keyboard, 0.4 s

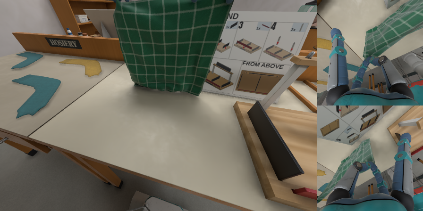R 160 -19 343, 2 100 1, -19 1 -98, 0, tips 0 0 121, 83 0 119, 0 7 124, -76 0 122. L -110 -20 418, 0 100 -1, 100 -1 -6, 0, tips 0 -1 120, 81 0 120, 0 -8 124, -76 0 122. Base. Head 16 43. Camera 276, 0 68 73, 100 0 0

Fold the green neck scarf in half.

R> a18 f64 s66 L> a18 f63 s65
